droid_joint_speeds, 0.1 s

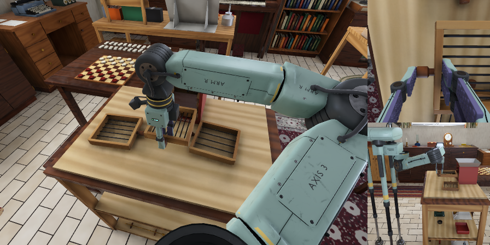R joints 40 107 -76 126 -68 91 -3, 556 165 114, 0 1 -100, 100 1 0, 37. Torso joints 587. Base. Camera 234 20 538, 68 17 -71, 25 -97 0

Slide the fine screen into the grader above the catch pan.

[-0.06, -0.02, -0.09, -0.30, -0.07, 0.05, -0.25, 1.00, 0.000, 0.000, 0.000, 0.00]
